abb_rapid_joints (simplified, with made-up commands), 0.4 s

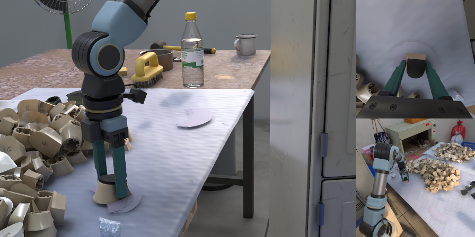R joints -4 37 22 101 -18 46 -5, 668 48 24, 0 -1 -100, -63 78 0, 48. Torso joints 580. Camera 571 878 423, -3 -95 -32, -100 5 -5
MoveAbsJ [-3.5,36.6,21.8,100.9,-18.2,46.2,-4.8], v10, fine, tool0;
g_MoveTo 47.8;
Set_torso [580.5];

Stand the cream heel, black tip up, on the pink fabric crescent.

MoveAbsJ [-3.6,36.6,21.7,101.0,-18.2,46.1,-4.8], v10, fine, tool0;
g_MoveTo 62.8;
